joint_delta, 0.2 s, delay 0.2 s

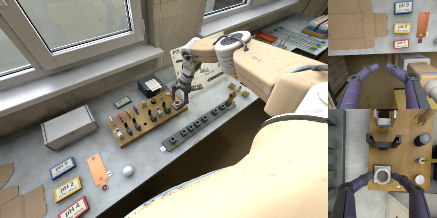R joints 78 35 -112 39 -60 30 100, 459 -407 62, 0 26 -97, 100 0 0, 43, tips 0 -30 146, 0 30 147. L joints 115 58 -107 137 -83 13 -102, 274 328 248, -2 0 -100, 0 -100 0, 14, tips 0 16 146, 0 -15 147. Torso joints 590. Base. Head -35 51. Camera 79 -44 653, 51 -36 -78, -58 -82 0

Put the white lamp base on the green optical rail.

R497498498495503503498477t500503500i500492500 L500500500500500500500501t500500500i500500500 B500500500
